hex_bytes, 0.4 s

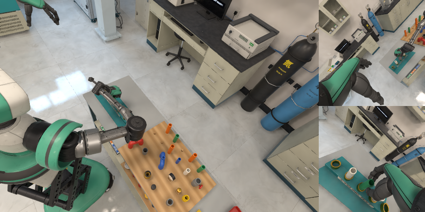R -164 989 721, 0 100 1, 66 -1 75, 24, tips 15 27 124, 24 67 125, 6 66 125, -10 43 56, -22 42 51. L -474 546 796, 0 100 0, -92 0 -38, 96, tips 15 12 123, 21 -106 124, 4 -106 125, -13 -107 122, -28 -104 102. Base. Camera 1111, 12 82 56, 99 -15 0

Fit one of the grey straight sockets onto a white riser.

73283D5B07FF8018A59F87FF7C28008018378008008428008027E68438027E5842800800800800800800000800800800800800800800800800800800800800800800800800800
